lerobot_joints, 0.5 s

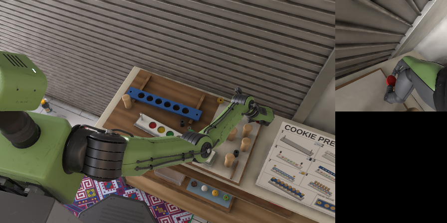R joints 33 36 43 -57 59, 541 -597 36, 5 1 -100, 29 -96 1, 16, tips 17 25 107, 18 67 108, 6 44 66, -10 41 59. Torso joints 802. Base. Camera -185 -423 1210, 50 16 -85, 24 -97 -4
{"j1.pos": 32.6, "j2.pos": 36.0, "j3.pos": 42.6, "j4.pos": -56.8, "j5.pos": 59.2, "grip.pos": 16, "thumb_x.pos": 17.1, "thumb_y.pos": 24.7, "thumb_z.pos": 106.7, "index_x.pos": 17.7, "index_y.pos": 67.0, "index_z.pos": 107.9, "middle_x.pos": 6.0, "middle_y.pos": 43.7, "middle_z.pos": 65.9, "ring_x.pos": -9.7, "ring_y.pos": 41.1, "ring_z.pos": 59.4, "t1.pos": 802.5, "forward.pos": 0.0, "left.pos": 0.0, "turn_left.pos": 0.0}

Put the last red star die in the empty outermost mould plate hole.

{"j1.pos": 17.2, "j2.pos": 37.6, "j3.pos": 79.5, "j4.pos": -82.1, "j5.pos": 69.6, "grip.pos": 13, "thumb_x.pos": 16.8, "thumb_y.pos": 26.0, "thumb_z.pos": 105.9, "index_x.pos": 18.2, "index_y.pos": 63.0, "index_z.pos": 106.6, "middle_x.pos": 6.0, "middle_y.pos": 43.7, "middle_z.pos": 65.8, "ring_x.pos": -9.7, "ring_y.pos": 41.2, "ring_z.pos": 59.3, "t1.pos": 802.5, "forward.pos": 0.0, "left.pos": 0.0, "turn_left.pos": 0.0}
